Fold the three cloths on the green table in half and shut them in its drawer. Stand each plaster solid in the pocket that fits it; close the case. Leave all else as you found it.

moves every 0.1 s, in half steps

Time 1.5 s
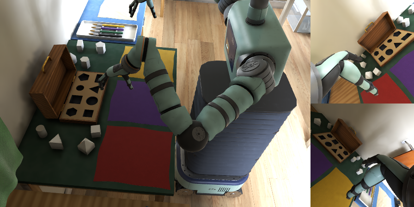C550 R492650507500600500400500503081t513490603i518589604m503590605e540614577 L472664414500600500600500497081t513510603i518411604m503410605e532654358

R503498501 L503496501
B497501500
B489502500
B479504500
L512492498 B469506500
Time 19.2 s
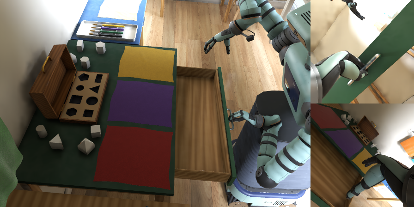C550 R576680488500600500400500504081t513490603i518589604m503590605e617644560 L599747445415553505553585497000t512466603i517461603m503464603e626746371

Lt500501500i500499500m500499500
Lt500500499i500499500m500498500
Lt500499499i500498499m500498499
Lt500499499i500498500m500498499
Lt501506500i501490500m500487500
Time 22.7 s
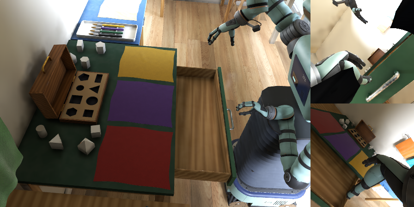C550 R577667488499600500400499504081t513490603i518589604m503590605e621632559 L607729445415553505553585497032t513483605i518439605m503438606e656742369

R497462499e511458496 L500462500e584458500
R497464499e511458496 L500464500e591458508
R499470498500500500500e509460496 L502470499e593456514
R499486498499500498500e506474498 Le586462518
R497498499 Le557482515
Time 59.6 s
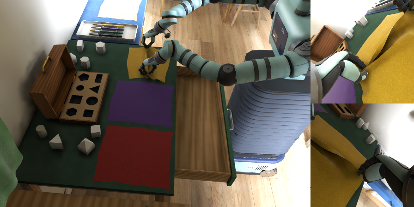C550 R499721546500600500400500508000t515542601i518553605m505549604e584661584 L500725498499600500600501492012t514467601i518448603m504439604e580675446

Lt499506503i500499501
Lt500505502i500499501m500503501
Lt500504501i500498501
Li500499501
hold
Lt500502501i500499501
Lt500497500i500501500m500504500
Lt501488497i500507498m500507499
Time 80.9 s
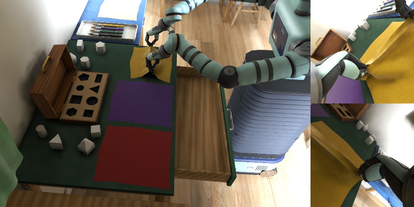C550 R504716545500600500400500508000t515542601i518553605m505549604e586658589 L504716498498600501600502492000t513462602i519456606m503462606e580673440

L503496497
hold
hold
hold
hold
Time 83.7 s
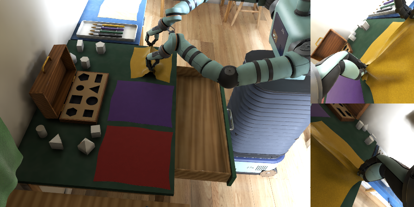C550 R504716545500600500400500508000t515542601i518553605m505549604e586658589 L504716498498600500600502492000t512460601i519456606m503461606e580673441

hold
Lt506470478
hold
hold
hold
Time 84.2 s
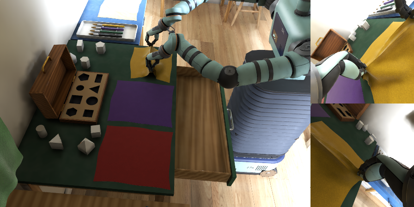C550 R504716545500600500400500508000t515542601i518553605m505549604e586658589 L504716498498600500600502492000t512459601i520456606m503461606e580673441

hold
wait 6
L503494497
R503486501 L501486497e498488505
R504474500 L502476499e496482506
R507466502501498502500 L503464501499498498500e495482508
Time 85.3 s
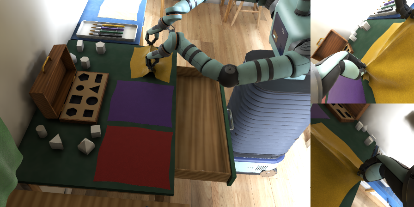C550 R504714545500600500400500508000t515542601i518553605m505549604e586656590 L504714498498600500600502492000t512459601i520456606m503461606e579671440

R509460501 L501458502e494482511
R508458499500498500500 L501458502499498498500e495480510
R507456497 L502456499
R511456496 L504456499
R511456496 L504456499
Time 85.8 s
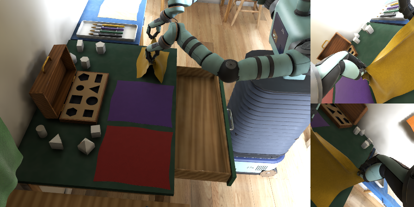C550 R506703545500600500400500507000t515542601i518553605m505549604e587650592 L504703498500600500600500493000t512459601i520456606m503461606e578665441

R510458498 L505458496
R509456496 L505458496
R511458496 L505456496t507471479
R512460498 L507460495
R510466498 L507466495
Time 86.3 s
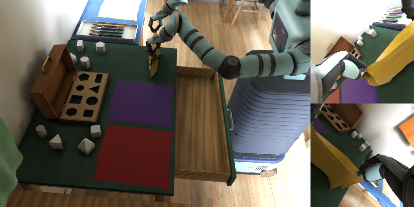C550 R508692544500600500400500507000t515542601i518553605m505549604e588644593 L504692498500600500600500493000t512459600i520456606m503461606e577660440

R507474497 L505474496
R504486499 L503486497
L503494497
Lt507471479
hold
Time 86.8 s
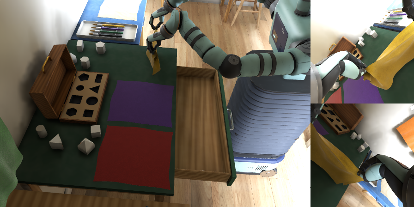C550 R509689544500600500400500507000t515542601i518553605m505549604e588642593 L504689497500600500600500493000t512459600i520456606m503461606e577659440

hold
hold
hold
hold
hold
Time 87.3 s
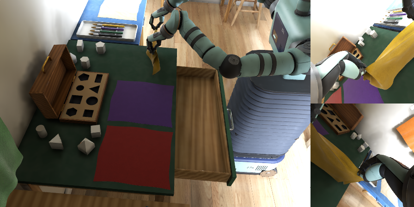C550 R509689544500600500400500507000t515542601i518553605m505549604e588642593 L504689497500600500600500493000t512458600i519457606m503460607e577659440

hold
hold
hold
hold
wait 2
R509496495 L508496493
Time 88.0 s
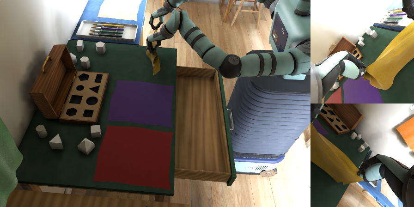C550 R509689544500600500400500507000t515542601i518553605m505549604e588642593 L504689497500600500600500493000t512458600i519457606m503460607e577659440

R514496486 L514496486
R520494479 L519496478
R524494474 L525496471
R529496470 L529496465
R536496465 L534496459
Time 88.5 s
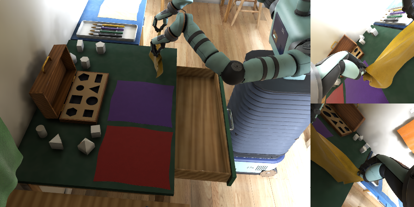C550 R514689538500600500400500507000t515542601i518553605m505549604e588640593 L510689491499600500600501493000t512458600i519456606m503460607e579660431

R540496459 L540496455
R544496458 L544496453
R547496456 L546496452
R550498457 L549496454
R549498460e494502483 L551498455
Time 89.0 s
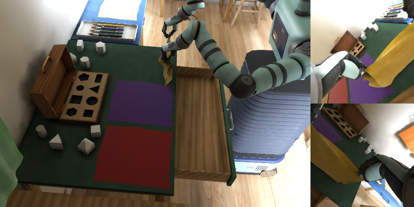C550 R526689526499600500400499507000t515542601i518553605m505549604e587637590 L521689479499600500600501493000t512458600i519456606m503460607e585660415

R551498459 L551498455
R553502460 L550500457
R553502465 L553502460
R553504465 L553504460499498498500
R552508467 L550508464
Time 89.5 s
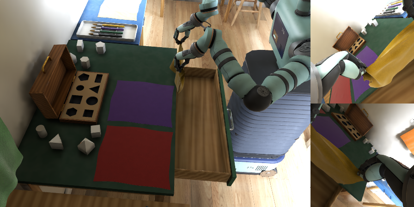C550 R540690515499600500400499506000t515542601i518553605m505549604e586636585 L535690468499600500600501494000t512458600i519456606m503460607e594659401

R543516473 L542514471
R531522480 L530520478
R515530490 L515530488
R504538499 L502536495
R497542503 L496540500
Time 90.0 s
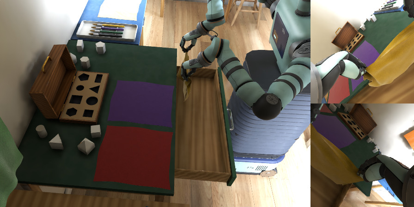C550 R546697510500600500400500506000t515542601i518553605m505549604e584639581 L542697462500600500600500494000t512458600i519456606m503460607e599662395

R495540504 L494540500
R493540505e496520495 L492538501
R489538504e496514491 L489536500
R486532503e497522497 L487532501
R486526503e497524497 L487526501
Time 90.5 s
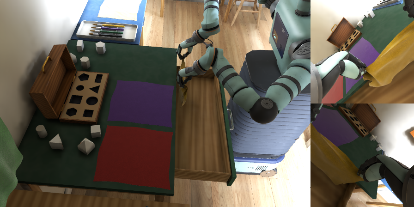C550 R543708510500600500400500506000t515542601i518553605m505549604e583644579 L539708462500600500600500494000t512458600i519456606m503460607e599669396

R490520506 L490518502
R493512505500500500500 L492512501
hold
R501500504 L500498500
hold
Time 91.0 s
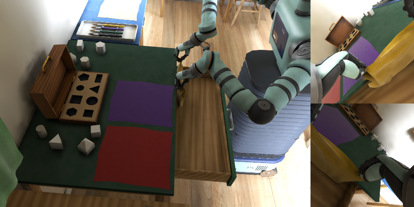C550 R541712510500600500400500506000t515542601i518553605m505549604e583646578 L537712463500600500600500494000t512458600i519456606m503460607e599671397

hold
hold
hold
hold
hold
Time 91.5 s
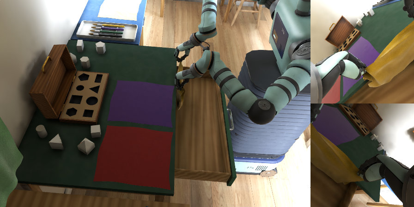C550 R541712510500600500400500506000t515542601i518553605m505549604e583646578 L537712463500600500600500494000t512458600i519456606m503460607e599671397

hold
hold
hold
hold
hold
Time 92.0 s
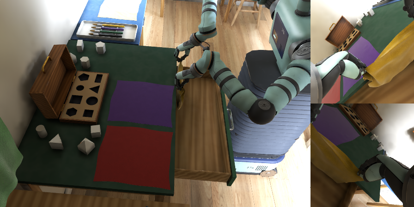C550 R541712510500600500400500506000t515542601i518553605m505549604e583646578 L537712463500600500600500494000t512458600i519456606m503460607e599671397

hold
hold
hold
hold
hold
R503508503 L502506499
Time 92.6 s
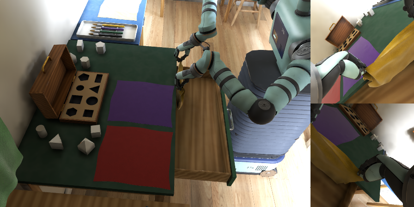C550 R541712510500600500400500506000t515542601i518553605m505549604e583646578 L537712463500600500600500494000t512458600i519456606m503460607e599671397

R503516503e499506496 L503514501
R506524504e499502492 L504522500
R510528503e499506492 L508528499
R516528502499500498500e499516496 L515528499499500498500
R522526502500500496500 L521524498501500497500
